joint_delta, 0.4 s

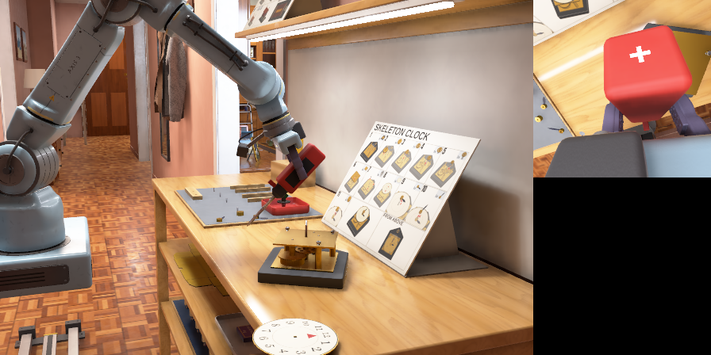R joints 23 29 5 100 -9 33 -15, 610 -193 187, 39 -11 -92, -21 -98 2, 41. Torso joints 504. Base. Camera 171 -1255 387, 32 93 -19, 94 -33 0

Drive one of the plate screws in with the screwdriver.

R524443464572590225606490
